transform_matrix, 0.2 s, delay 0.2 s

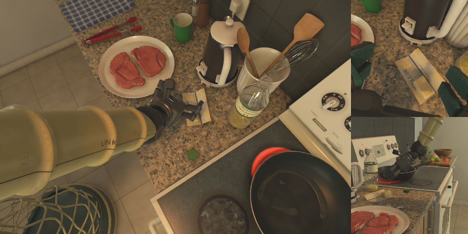R 662 -634 120, 74 -22 -63, -38 -91 -13, 112. Camera 367 -698 664, 37 12 -92, 23 -97 -3
matrix: 0.552 -0.383 0.741 0.662 -0.339 -0.915 -0.220 -0.634 0.762 -0.130 -0.635 0.120; gripper: 0.112

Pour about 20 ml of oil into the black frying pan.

matrix: 0.390 -0.450 0.803 0.623 -0.264 -0.891 -0.371 -0.711 0.882 -0.067 -0.466 0.132
